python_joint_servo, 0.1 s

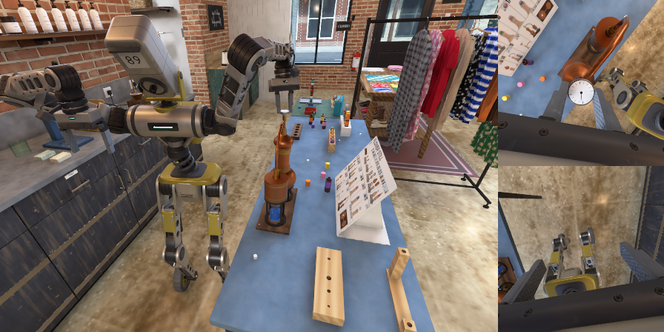R joints 133 41 -95 114 -50 99 -106, 315 -135 436, 0 0 -100, 0 -100 0, 110. L joints 149 20 35 119 41 94 -146, -37 448 442, 25 7 -97, 27 -96 0, 37. Torso joints 453. Base. Camera 910 436 751, -85 -13 -51, -12 99 -4
right.servo_j([2.327, 0.719, -1.650, 1.986, -0.879, 1.721, -1.842])
right.gripper.move(0.110)
left.servo_j([2.595, 0.343, 0.610, 2.069, 0.714, 1.634, -2.547])
left.gripper.move(0.037)
torso.move(0.453)
base.move(0.000, 0.000, 0.000)

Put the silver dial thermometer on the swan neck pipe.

left.servo_j([2.598, 0.341, 0.606, 2.071, 0.719, 1.636, -2.542])
left.gripper.move(0.054)
